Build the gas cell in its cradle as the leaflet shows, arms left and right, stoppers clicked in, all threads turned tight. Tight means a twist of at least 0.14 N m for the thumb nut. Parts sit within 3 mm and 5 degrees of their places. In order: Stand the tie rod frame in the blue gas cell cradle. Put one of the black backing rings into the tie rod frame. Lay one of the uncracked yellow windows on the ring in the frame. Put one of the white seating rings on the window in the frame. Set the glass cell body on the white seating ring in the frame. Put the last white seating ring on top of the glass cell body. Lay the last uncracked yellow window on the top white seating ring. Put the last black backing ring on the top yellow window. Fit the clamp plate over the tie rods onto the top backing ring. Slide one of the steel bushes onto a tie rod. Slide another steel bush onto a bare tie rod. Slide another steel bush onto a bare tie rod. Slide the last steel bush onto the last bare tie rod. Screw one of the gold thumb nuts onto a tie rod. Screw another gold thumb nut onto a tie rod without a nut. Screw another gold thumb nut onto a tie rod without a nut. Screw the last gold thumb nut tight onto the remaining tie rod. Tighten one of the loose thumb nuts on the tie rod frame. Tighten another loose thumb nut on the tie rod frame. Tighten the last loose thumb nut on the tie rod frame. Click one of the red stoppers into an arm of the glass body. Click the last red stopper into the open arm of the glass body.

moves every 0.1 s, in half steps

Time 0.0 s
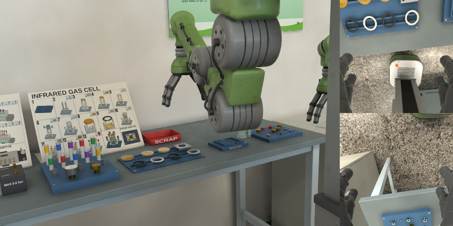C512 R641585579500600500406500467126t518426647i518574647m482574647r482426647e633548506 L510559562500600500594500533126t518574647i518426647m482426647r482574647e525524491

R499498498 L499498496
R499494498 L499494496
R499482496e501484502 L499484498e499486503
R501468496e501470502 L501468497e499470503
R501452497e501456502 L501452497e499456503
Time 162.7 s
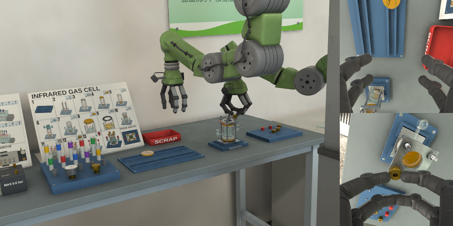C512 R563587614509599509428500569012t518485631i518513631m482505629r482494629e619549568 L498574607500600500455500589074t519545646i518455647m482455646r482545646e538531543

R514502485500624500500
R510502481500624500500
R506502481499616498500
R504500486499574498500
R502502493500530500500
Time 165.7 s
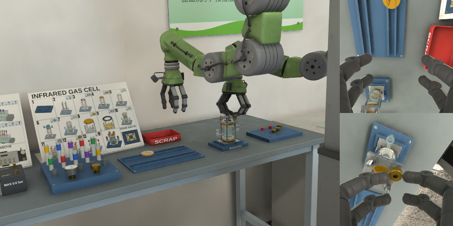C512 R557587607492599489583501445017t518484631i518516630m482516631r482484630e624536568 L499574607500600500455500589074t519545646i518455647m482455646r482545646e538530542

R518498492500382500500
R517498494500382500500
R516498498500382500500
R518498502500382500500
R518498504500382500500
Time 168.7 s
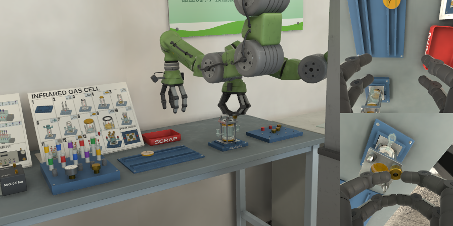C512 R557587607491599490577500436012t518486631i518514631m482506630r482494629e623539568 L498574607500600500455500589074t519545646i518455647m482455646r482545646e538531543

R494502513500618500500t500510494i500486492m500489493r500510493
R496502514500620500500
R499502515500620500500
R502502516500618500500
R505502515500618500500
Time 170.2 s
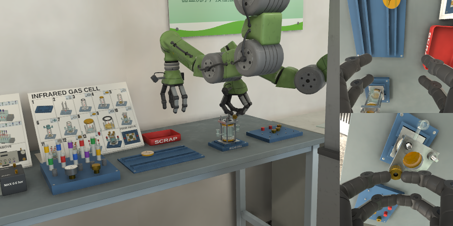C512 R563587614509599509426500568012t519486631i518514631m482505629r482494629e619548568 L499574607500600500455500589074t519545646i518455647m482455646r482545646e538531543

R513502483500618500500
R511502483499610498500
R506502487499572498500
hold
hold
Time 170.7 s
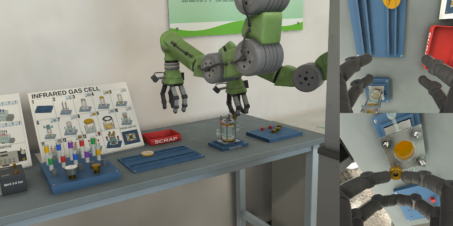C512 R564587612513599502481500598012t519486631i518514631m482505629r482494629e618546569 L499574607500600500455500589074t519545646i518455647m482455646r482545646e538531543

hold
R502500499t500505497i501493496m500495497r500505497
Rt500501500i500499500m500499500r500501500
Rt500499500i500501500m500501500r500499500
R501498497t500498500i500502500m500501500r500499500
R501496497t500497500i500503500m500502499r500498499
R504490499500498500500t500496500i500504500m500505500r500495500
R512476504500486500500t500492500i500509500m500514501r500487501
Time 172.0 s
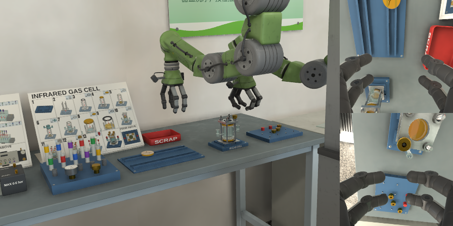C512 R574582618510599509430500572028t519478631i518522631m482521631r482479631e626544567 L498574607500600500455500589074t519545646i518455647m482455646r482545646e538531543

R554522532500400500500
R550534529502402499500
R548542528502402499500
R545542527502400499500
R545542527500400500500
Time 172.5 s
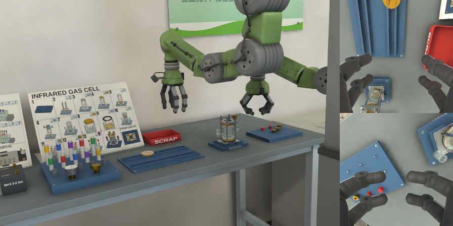C512 R586591626499599513400500491027t519479631i518522631m482521631r482479631e637549563 L499574607500600500455500589074t519545646i518455647m482455646r482545646e538531543

R546544528500402500500
R546542528502402499500
R546542528502402499500
R546544528502400499500
R543542527500402500500
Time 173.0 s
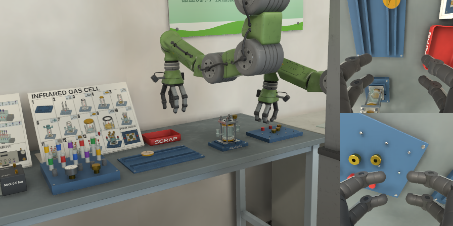C512 R597603634489599507444500417027t519479631i518522631m482521631r482479631e641550563 L499574607500600500455500589074t519545646i518455647m482455646r482545646e538531543

R535538522500414500500
R524530515503432501500
R513518506503460501500
hold
hold
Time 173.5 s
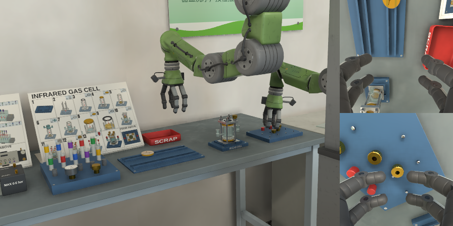C512 R602609638486599501491500400027t519479631i518522631m482521631r482479631e642550566 L499574607500600500455500589074t519545646i518455647m482455646r482545646e538531543

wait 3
R499500498
hold
Re498464505
Re498464505
Re498464505
hold
hold
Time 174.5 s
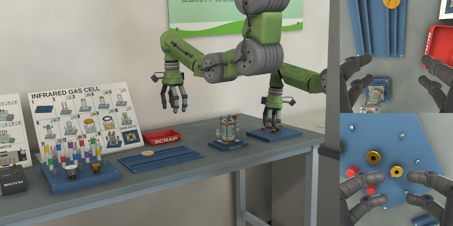C512 R602609638486599502491500400027t519479631i518522631m482521631r482479631e642550566 L499574607500600500455500589074t519545646i518455647m482455646r482545646e538531543

R499506498500498500500t500503500i500497500m500497500r500503500
R497514497500496500500t500505500i500495500m500495500r500505500
R497516497i500495500
R499510498t500503500i500495500m500495500r500505500
R501504497t500503500i500495500m500495500r500505500
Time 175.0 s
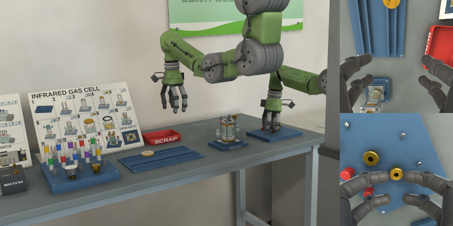C512 R601612637486599501492500400016t519484631i518516631m482516631r482484631e642551566 L499574607500600500455500589074t519545646i518455647m482455646r482545646e538531543

Ri500495500m500495500r500505500
Rt500503500i500498500m500495500r500505500
Rt499498499i500500499m500495500r500505500
Ri500500499m500495500r500505500
Rm500495500r500505500
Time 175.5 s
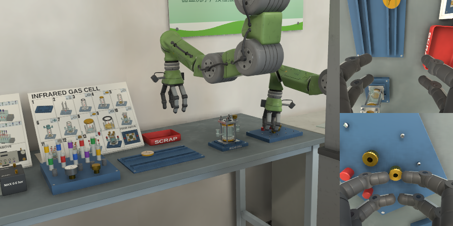C512 R601612637486599501492500400015t518483630i518515630m482508631r482491631e642551566 L499574607500600500455500589074t519545646i518455647m482455646r482545646e538531543

Rm500495500r500505500
Rt500504500i500497499m500498499r500502499
Rt500506498i500493497m500495496r500505496
Rt500508497i500490495m500492494r500508494
Rt500505498i500494497m500496497r500504497
R501490497i500493497m500496498r500504498
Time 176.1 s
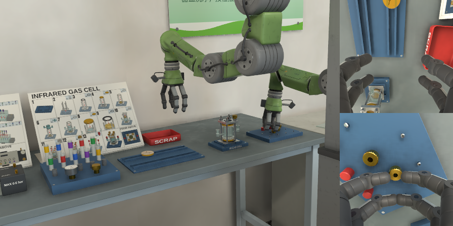C512 R601612637486599501492500400013t518485631i518514630m482506629r482494630e642551566 L499574607500600500455500589074t519545646i518455647m482455646r482545646e538531543

R499476498500496500500i500492496m500495497r500505497
R492456496500474500500t501506497i500491496m500494497r500506497
R482444491500446500500t501507496i500490495m500492496r500508496
R467440484500422500500
R453444480500406500500
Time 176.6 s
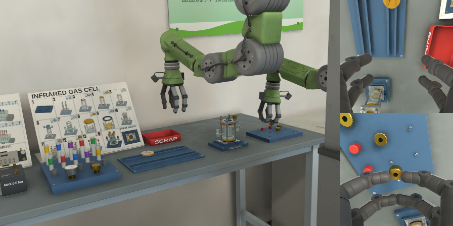C512 R598602635487599497526501403012t519485631i518514631m482506630r482494630e640547568 L499574607500600500455500589074t519545646i518455647m482455646r482545646e538531543

R447446476500400500500
R447446476500398500500
R447446476498400501500
R446446474498400501500
R446446474500400500500
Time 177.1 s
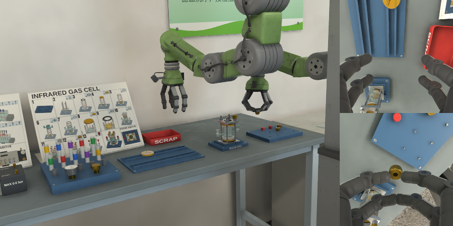C512 R584588629494599488591500459012t519485631i518514631m482506630r482494630e632536574 L499574607500600500455500589074t519545646i518455647m482455646r482545646e538531543

R446450474500398500500
R441462472500398500500
R436478469500400500500
R431490467498400501500
R431496467498400501500
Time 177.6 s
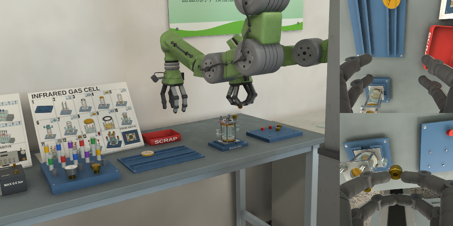C512 R568580622507599488588500547012t519485631i518514631m482506630r482494630e620524577 L499574607500600500455500589074t519545646i518455647m482455646r482545646e538531543

R431498465501400502500
R433498466501402502500
R443500469501414502500
R453500476501432502500
R476500485499460503500i501490495
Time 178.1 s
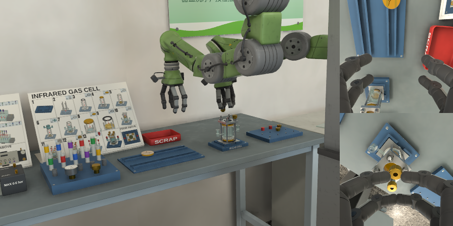C512 R552581615514599496528500596012t519485631i518514631m482506630r482494630e609519575 L498574607500600500455500589074t519545646i518455647m482455646r482545646e538531543

Ri501490495
R502498499501498502500i501490495
Ri501490495
Ri501490495
R504504499i502490495
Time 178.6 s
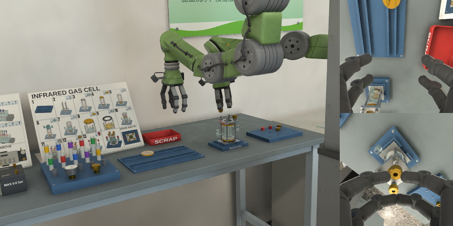C512 R551581614513599497522500598012t519485631i518514631m482506630r482494630e608518575 L499574607500600500455500589074t519545646i518455647m482455646r482545646e538531543

R502508499t499507496i502490495
R502510499i502490495
R502510499i502490495
R504510499i502490495
R504510499i502490495
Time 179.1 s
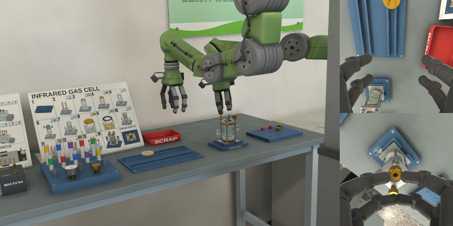C512 R551583614513599497522500598012t518485631i518514631m482506630r482494630e608520575 L498574607500600500455500589074t519545646i518455647m482455646r482545646e538531543

R502508499i502490495
R502508499i502490495
R502508499i502490495
R504510499i502489495
R502506499i502489495
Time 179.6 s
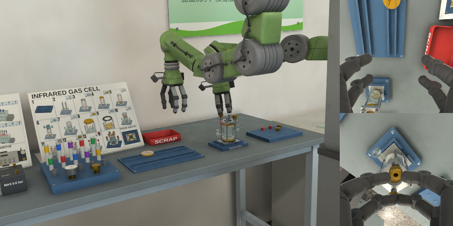C512 R551586614513599497522500598012t518486631i518514631m482506630r482494630e608521575 L498574607500600500455500589074t519545646i518455647m482455646r482545646e538531543

Ri502490495
Ri502490495
Ri502490495
Ri502490495
R503500497500512500500t500508496i502488494m500491495r500509495
R499500492500552500500t500510494i502487492m500489493r500511493
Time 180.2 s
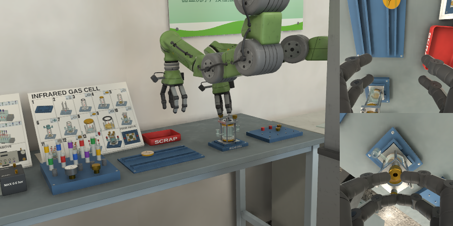C512 R551586614513599497525500597012t518485631i518513631m482506630r482494630e608521575 L498574607500600500455500589074t519545646i518455647m482455646r482545646e538531543

R495500487500594500500i502486492
R493500486500618500500i502486492
R490500489500622500500i502486492
R487500492500622500500i502486492
R485500495500622500500i502486492e507522502
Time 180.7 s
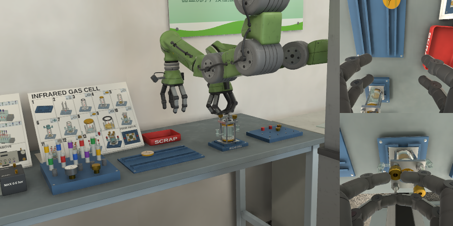C512 R548586611505599488593500536012t517485631i518514631m482506630r482494630e609528576 L498574607500600500455500589074t519545646i518455647m482455646r482545646e538531543

R487500498500622500500i502486492e508526499 Le499498503
R488500502500622500500i502486492
R489500506500622500500i501486492
R491500510500622500500i501486492
R491500512501620502500i501486492
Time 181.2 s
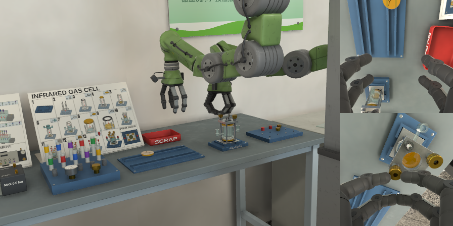C512 R543586612492599490575499434012t517485631i518513631m482506630r482494630e612535575 L498574607500600500455500589074t519545646i518455647m482455646r482545646e538531543

R494500513501620502500i501486492
R499500515500622500500i501486492
R502502516500622500500
R505502515500620500500
R510502516500620500500
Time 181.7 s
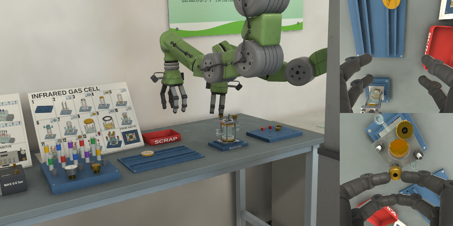C512 R541586616487599503478500403012t517485631i518513631m482506630r482494630e613541573 L498574607500600500455500589074t519545646i518455647m482455646r482545646e538531543

R513500514501622502500
R517502511501622502500
R520502508500622500500e493498498
R521502505500622500500
R522502501500620500500
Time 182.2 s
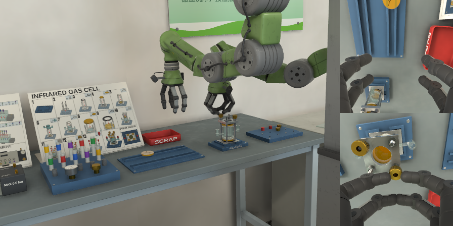C512 R545586620496599513403499474012t517486631i518514631m482506630r482494630e611542572 L498574607500600500455500589074t519545646i518455647m482455646r482545646e538530542

R523500498500620500500
R521500495499620498500
R520500491499622498500
R519500487500622500500
R516500486500620500500
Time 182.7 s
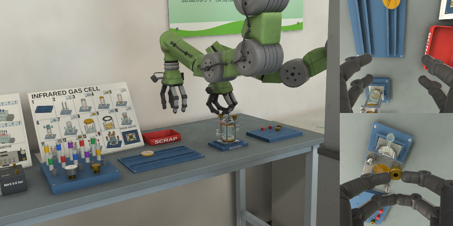C512 R549586618509599509432500573012t517486631i518514631m482506630r482494630e608542574 L498574607500600500455500589074t519545646i518455647m482455646r482545646e538530542

R513500483500620500500
R509500484500608500500
R505500490500568500500
hold
hold
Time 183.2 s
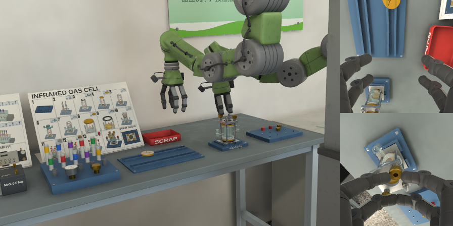C512 R551586615513599501499500600012t517486631i518514631m482506630r482494630e606542575 L498574607500600500455500589074t519545646i518455647m482455646r482545646e538530542

Rt501509495
R504498499t500504498i500493497m500495497r500505497
R504498499500492500500t499500500i500499500m500499500r500501500
R502498506500454500500t500499500i500501500m500501500r500499500
R500498511500410500500t500498500i500502500m500502500r500498500
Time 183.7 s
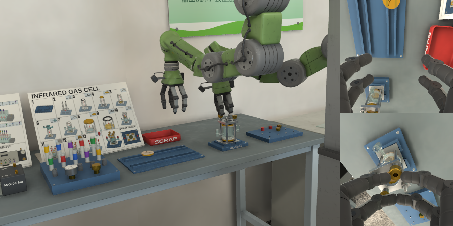C512 R551586616513599502486500599013t517485631i518514631m482507630r482493630e607542575 L498574607500600500455500589074t519545646i518455647m482455646r482545646e538530542

R498498513500388500500t500497500i500503500m500502500r500498500
R496498512500384500500t500496500i500505500m500507500r500493500
R491496510500384500500t500499500i500503500m500508500r500492500
R487498507500382500500t501501499i500500499
R485498505501382502500e513496493 Le499502503
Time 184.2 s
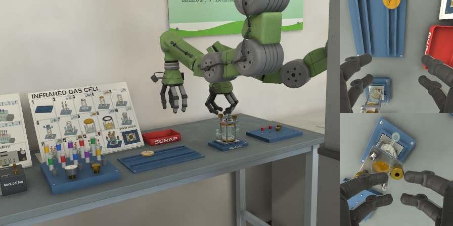C512 R548586619506599512408500539020t518482631i518518631m482514630r482486630e609543573 L498574607500600500455500589074t519545646i518455647m482455646r482545646e538530542

R486498503501384502500
R487498498501384502500i500499500
R487500494500384500500m500501500
R488498491500384500500
R490498489500384500500
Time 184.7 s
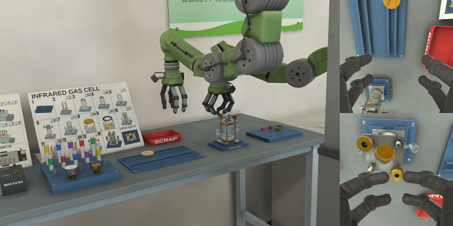C512 R543586619492599510420500440017t518483630i518517631m482516630r482484630e612542572 L498574607500600500455500589074t519545646i518455647m482455646r482545646e538531543

R493498486501384502500
R497498484501382502500
R498498484500384500500
R502500482500384500500
R505498483500384500500
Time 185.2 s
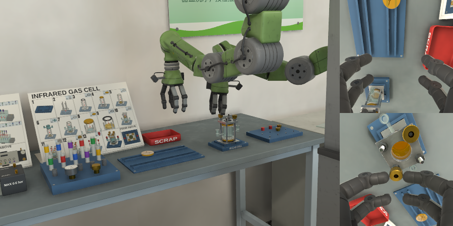C512 R542586615487599498511500401017t518483630i518517631m482516630r482484630e613540573 L498574607500600500455500589074t519545646i518455647m482455646r482545646e538531543

R509498484500382500500
R512498485500382500500
R514500487500384500500
R516498490500384500500
R516498492500384500500
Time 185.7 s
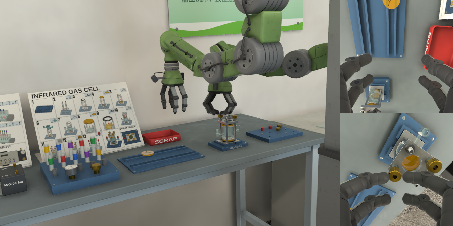C512 R545586611495599488591499460017t518483630i518517631m482516630r482484630e611534575 L498574607500600500455500589074t519545646i518455647m482455646r482545646e538531543

R518498496500382500500
R518498498500382500500
R518498502500384500500
R517498507500384500500
R516498509500384500500
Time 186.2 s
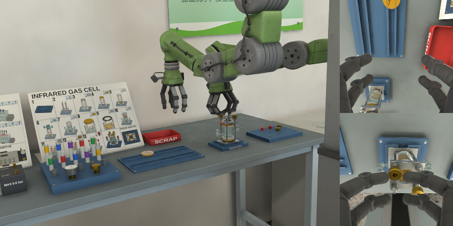C512 R549586611508599489581499559017t518483630i518517631m482516630r482484630e608526576 L498574607500600500455500589074t519545646i518455647m482455646r482545646e538531542

R513498512500382500500
R511498513500382500500
R507498513500390500500
R505498507500430500500
R503500503500472500500
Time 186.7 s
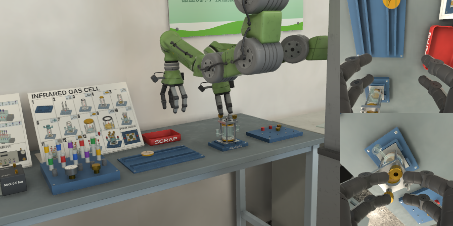C512 R551586615514599500502500600017t518483630i518517631m482516630r482484630e608521574 L498574607500600500455500589074t519545646i518455647m482455646r482545646e538531543

hold
hold
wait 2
R504498499
R506498498
hold
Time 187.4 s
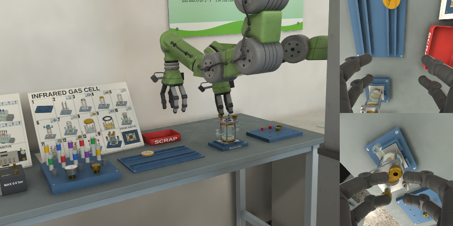C512 R551586615514599500499500600017t518483630i518517631m482516630r482484630e608521574 L498574607500600500455500589074t519545646i518455647m482455646r482545646e538531542

hold
hold
Rt500505500i500495500m500495500r500505500
R502498499500502500500
R502498499500504500500i500495500
R504500499500506500500t500499500i500499499m500495500r500505500
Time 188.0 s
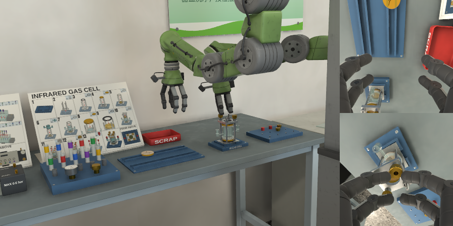C512 R551586615514599500501500600013t518486631i518514632m482512630r482489630e608521574 L498574607500600500455500589074t519545646i518455647m482455646r482545646e538531543

R503500497500510500500m500495500r500505500
R503502497500522500500m500495500r500505500
R501500491500558500500m500495500r500505500e496496506 Le499502503
R499498485500598500500t500502499i500498499m500499499r500502499
R494498483500620500500t500506497i500493497m500495496r500505496
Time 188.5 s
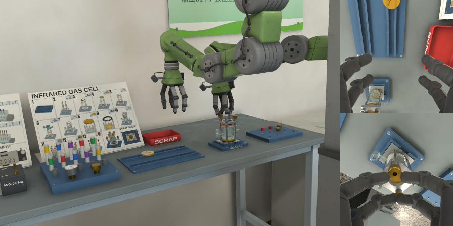C512 R551586613512599493550500587013t518485631i518513630m482507631r482494631e608521575 L498574607500600500455500589074t519545646i518455647m482455646r482545646e538531543

R491500486500622500500i500493497m500494496r500506496
R488500489501622502500t500507497i500491496m500493496r500507496
R487500494500624500500t500508496m500493496r500507496
R488500496500624500500t500509496i500490495m500492496r500508496
R487502500500624500500t500509495i500489494m500491495r500509495
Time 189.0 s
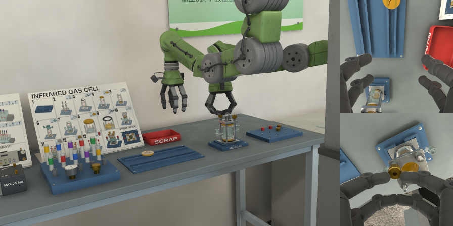C512 R546586610500599487600500495012t518485631i518513631m482506629r482495630e610529576 L498574607500600500455500589074t519545646i518455647m482455646r482545646e538531543

R487502505500624500500t500510495i500488494
R490502508500624500500i500487493m500490494r500510494
R493502511500624500500
R495504515500624500500
R497504516500624500500
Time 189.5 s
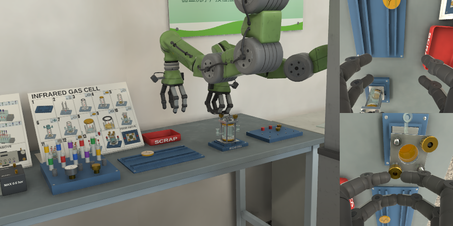C512 R542586613488599494541500409012t518485631i518513631m482506630r482495630e612537574 L498574607500600500455500589074t519545646i518455647m482455646r482545646e538531543

R502504516500624500500
R506504517500624500500
R510504516500624500500
R513506514500624500500
R517506511500622500500
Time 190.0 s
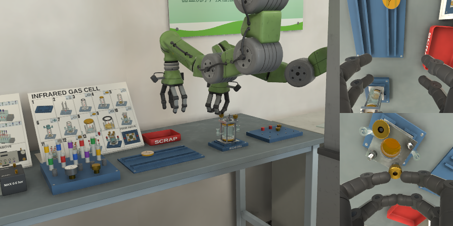C512 R542586618489599508437500423012t518485632i518513631m482506630r482495630e613542572 L498574607500600500455500589074t519545646i518455647m482455646r482545646e538531543

R520504508500624500500
R523504505500624500500
R524504502500624500500
R523504500500624500500
R524504496499622498500
